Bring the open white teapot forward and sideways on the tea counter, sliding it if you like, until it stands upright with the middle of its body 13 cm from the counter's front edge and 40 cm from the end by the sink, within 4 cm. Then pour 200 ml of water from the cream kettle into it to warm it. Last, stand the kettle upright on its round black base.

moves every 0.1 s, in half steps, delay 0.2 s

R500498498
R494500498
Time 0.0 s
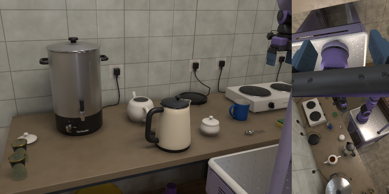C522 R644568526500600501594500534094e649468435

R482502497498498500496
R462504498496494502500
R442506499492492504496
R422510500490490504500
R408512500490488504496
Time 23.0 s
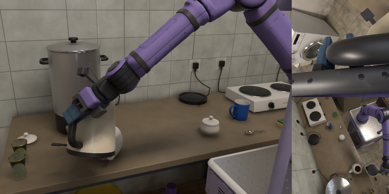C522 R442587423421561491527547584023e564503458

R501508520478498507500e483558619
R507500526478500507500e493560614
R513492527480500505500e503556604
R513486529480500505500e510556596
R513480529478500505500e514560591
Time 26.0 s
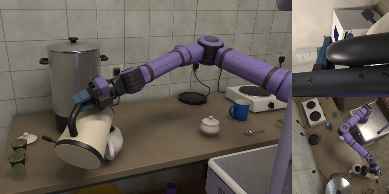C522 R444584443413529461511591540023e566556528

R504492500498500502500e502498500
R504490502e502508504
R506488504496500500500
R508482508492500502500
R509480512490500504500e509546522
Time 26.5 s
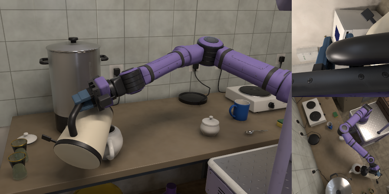C522 R444584443413528460511591539023e567558529

R509478518486500505500e511560526
R511474520484500505500e513562525
R511474522482500505500
R509474522482500505500
R509478520484500505500e513556515
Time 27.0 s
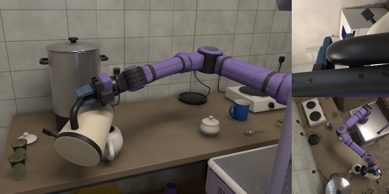C522 R445580448412520458508595529023e570572535

R509478518486500505500
R509480520486500505500
R507480518486500505500
R507482516486500505500
R507484514488500503500
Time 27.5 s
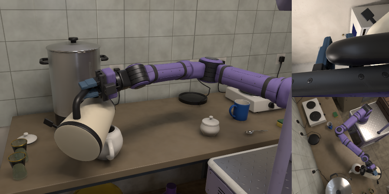C522 R447576453411511456504599516023e573582539

R507484512488500503500
R507482512488500505500
R507486512490500502500
R506486510492500502500
R506486506492502502500
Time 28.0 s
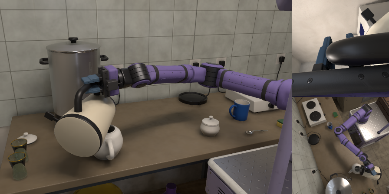C522 R448573457411505455502600507023e575587540

R504490506490500502500e502534500
R504490504e500532498
R502492504494500502500e500528498
Re498522498
R504492498494500502500
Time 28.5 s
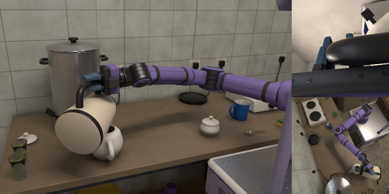C522 R449572460411503455501600503023e576592541

hold
hold
hold
hold
R502492498
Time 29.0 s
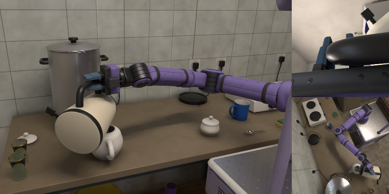C522 R449572460411502455501600502023e576594541

R500490496
hold
hold
hold
hold
